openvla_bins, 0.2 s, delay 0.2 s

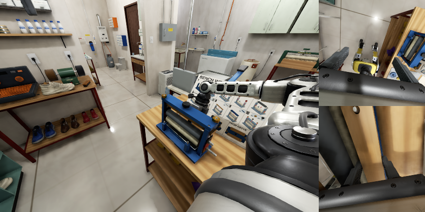R 182 98 589, -25 90 37, 75 -6 65, 50. L -245 -131 129, 0 82 57, 77 -36 53, 110. Base. Head -40 34. Camera 496, 0 -83 -56

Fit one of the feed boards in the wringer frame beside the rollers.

128 128 128 128 128 129 150 128 128 128 128 128 128 255 128 128 128 128 128
